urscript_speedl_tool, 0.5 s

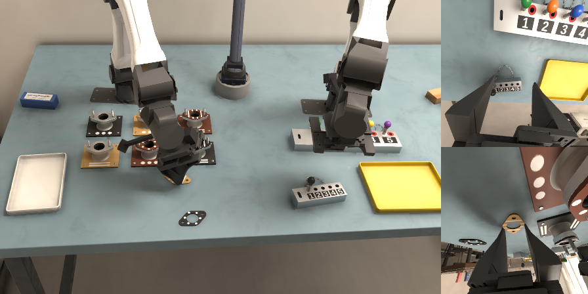R -53 779 727, 48 88 -4, 9 0 100, 38. L 294 681 756, 2 100 4, 100 -2 -4, 75. Camera 793, 4 68 73, 100 -6 0

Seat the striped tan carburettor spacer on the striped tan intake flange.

speedl(in_tool([-0.021, 0.000, -0.058, 0.02, 0.04, 0.12]), a=5) # right
rq_move(159) # right
speedl(in_tool([0.000, -0.001, 0.000, 0.00, 0.00, 0.00]), a=5) # left
rq_move(0) # left
